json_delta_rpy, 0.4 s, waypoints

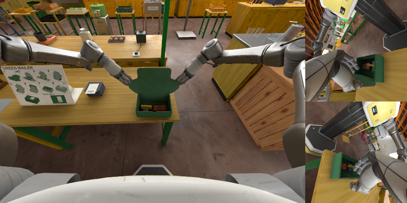R 660 -192 1022, 27 41 -87, -81 58 2, 36, tips 14 25 134, 25 77 135, 6 77 135, -11 77 131. L 635 175 1033, 28 -38 -88, 71 70 -8, 36, tips 14 -25 134, 25 -77 135, 7 -77 135, -12 -77 131. Base. Head 0 52. Camera 133 0 1463, 62 0 -79, 0 -100 0

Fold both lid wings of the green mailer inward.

{"right": {"position": {"x": 0.0, "y": -0.2, "z": 0.0}, "rotation": {"roll": 0.1, "pitch": 0.0, "yaw": 0.0}, "thumb": {"thumb_x": -0.2, "thumb_y": -0.3, "thumb_z": 0.0}, "index": {"index_x": 0.1, "index_y": 0.2, "index_z": 0.0}, "middle": {"middle_x": 0.0, "middle_y": 0.2, "middle_z": -0.4}, "ring": {"ring_x": 0.0, "ring_y": 0.3, "ring_z": 0.0}}, "left": {"position": {"x": 26.5, "y": 1.0, "z": -10.4}, "rotation": {"roll": 1.3, "pitch": -2.8, "yaw": -9.2}, "thumb": {"thumb_x": 0.3, "thumb_y": -0.4, "thumb_z": 0.0}, "ring": {"ring_x": 0.0, "ring_y": 0.5, "ring_z": 0.0}}, "base": {"forward": 0.0, "left": 0.1, "turn_left": 0.0}, "head": {"pan": 0.1, "tilt": 0.0}}
